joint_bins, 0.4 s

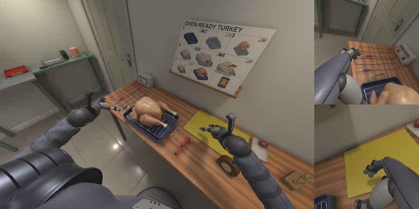R joints 18 33 -35 122 12 -77 120, 526 -123 1012, 41 66 -63, 62 -71 -34, 62, tips 15 8 125, 24 85 126, 6 85 125, -10 40 66, -21 39 60. L joints -37 49 30 137 20 -60 120, 439 423 1092, 74 -35 -57, -33 -93 14, 96, tips 16 37 106, 21 -130 107, 4 -130 108, -12 -131 104, -30 -123 86. Torso joints 820. Base. Camera 126 28 1533, 65 25 -72, 35 -94 0

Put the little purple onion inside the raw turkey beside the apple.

111 167 155 133 139 135 130 164 128 128 128 128 128 128 128 128 128 128 128 128 128 128 128 128 128 128 128 128 128 128 255 128 128 128 128 128 128 128 128 128 128 128 128 128 128 128 128 128 128 128
